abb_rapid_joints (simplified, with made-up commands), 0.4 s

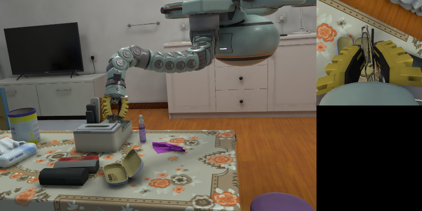R joints -42 25 26 7 43 -29 99, 786 159 226, 36 49 -79, 93 -25 26, 14. Torso joints 269. Camera 1170 1062 487, -51 -83 -24, -84 54 -7
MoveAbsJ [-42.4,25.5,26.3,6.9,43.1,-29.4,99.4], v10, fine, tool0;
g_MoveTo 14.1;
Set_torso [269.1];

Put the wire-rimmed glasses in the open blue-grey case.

MoveAbsJ [-42.5,25.6,26.4,6.9,42.7,-29.5,99.4], v100, fine, tool0;
g_MoveTo 11.0;
Set_torso [231.0];
